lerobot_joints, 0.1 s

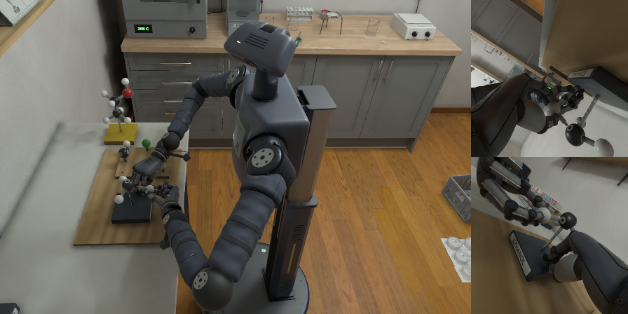R joints 38 55 -77 118 -11 -15 65, 460 -61 46, 36 43 -83, 53 64 56, 0, tips 14 48 121, 25 50 126, 5 53 126, -10 41 60, -21 40 55. L joints 59 54 -99 124 15 2 -74, 413 3 114, 72 -70 2, 61 64 47, 21, tips 15 -28 124, 24 -64 125, 6 -65 125, -10 -43 56, -22 -42 51. Torso joints 745. Base. Camera 284 908 1038, -13 -75 -65, -99 14 4
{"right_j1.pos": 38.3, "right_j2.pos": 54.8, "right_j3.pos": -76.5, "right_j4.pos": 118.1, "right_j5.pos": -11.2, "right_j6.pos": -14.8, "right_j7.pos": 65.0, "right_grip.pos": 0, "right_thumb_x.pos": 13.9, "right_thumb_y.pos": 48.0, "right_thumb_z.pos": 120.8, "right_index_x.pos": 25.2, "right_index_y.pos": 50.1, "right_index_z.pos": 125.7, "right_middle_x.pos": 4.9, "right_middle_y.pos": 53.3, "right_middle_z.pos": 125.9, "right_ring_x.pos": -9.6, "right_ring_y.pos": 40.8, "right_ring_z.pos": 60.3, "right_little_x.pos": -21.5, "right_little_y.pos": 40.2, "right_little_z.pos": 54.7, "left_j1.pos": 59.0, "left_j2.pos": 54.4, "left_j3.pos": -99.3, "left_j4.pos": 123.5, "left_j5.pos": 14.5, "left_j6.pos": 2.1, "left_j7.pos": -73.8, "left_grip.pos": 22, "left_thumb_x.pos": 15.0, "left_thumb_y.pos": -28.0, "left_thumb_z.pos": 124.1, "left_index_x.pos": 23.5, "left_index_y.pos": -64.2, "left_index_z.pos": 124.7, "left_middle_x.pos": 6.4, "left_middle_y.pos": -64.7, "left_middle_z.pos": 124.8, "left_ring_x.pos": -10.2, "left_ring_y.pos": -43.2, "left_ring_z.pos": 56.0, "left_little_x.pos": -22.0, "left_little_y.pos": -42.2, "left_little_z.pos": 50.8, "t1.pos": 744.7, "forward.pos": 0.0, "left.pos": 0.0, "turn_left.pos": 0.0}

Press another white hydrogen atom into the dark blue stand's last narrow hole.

{"right_j1.pos": 35.9, "right_j2.pos": 53.3, "right_j3.pos": -75.4, "right_j4.pos": 115.2, "right_j5.pos": -12.7, "right_j6.pos": -13.3, "right_j7.pos": 65.0, "right_grip.pos": 0, "right_thumb_x.pos": 15.0, "right_thumb_y.pos": 48.2, "right_thumb_z.pos": 120.4, "right_index_x.pos": 23.7, "right_index_y.pos": 46.6, "right_index_z.pos": 124.2, "right_middle_x.pos": 4.9, "right_middle_y.pos": 48.9, "right_middle_z.pos": 123.8, "right_ring_x.pos": -9.7, "right_ring_y.pos": 40.8, "right_ring_z.pos": 60.2, "right_little_x.pos": -21.2, "right_little_y.pos": 40.2, "right_little_z.pos": 54.7, "left_j1.pos": 59.3, "left_j2.pos": 54.2, "left_j3.pos": -99.5, "left_j4.pos": 123.0, "left_j5.pos": 14.7, "left_j6.pos": 2.6, "left_j7.pos": -73.5, "left_grip.pos": 7, "left_thumb_x.pos": 15.9, "left_thumb_y.pos": -38.3, "left_thumb_z.pos": 121.3, "left_index_x.pos": 22.7, "left_index_y.pos": -59.3, "left_index_z.pos": 123.2, "left_middle_x.pos": 6.3, "left_middle_y.pos": -59.8, "left_middle_z.pos": 123.4, "left_ring_x.pos": -10.5, "left_ring_y.pos": -43.1, "left_ring_z.pos": 55.8, "left_little_x.pos": -21.3, "left_little_y.pos": -41.3, "left_little_z.pos": 51.3, "t1.pos": 744.2, "forward.pos": 0.0, "left.pos": 0.0, "turn_left.pos": 0.0}
